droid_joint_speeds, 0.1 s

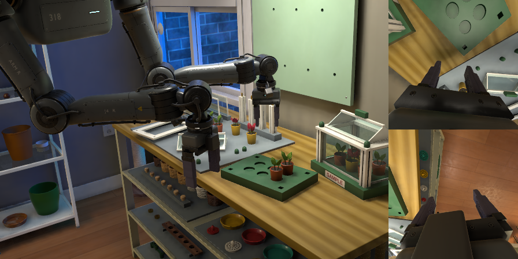R joints 16 -10 -30 79 -2 -98 34, 463 22 176, 0 0 -100, 0 -100 0, 94. L joints 7 7 36 88 15 -97 62, 385 531 152, 1 0 -100, -92 -39 -1, 58. Torso joints 654. Base. Camera 1068 -785 643, -58 75 -32, 80 59 -7

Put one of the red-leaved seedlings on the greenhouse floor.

[0.00, 0.00, 0.00, 0.01, 0.00, 0.00, 0.00, 0.00, -0.08, -0.03, 0.62, 0.02, -0.24, 0.05, -0.59, 0.39, 0.000, 0.000, 0.000, 0.00]
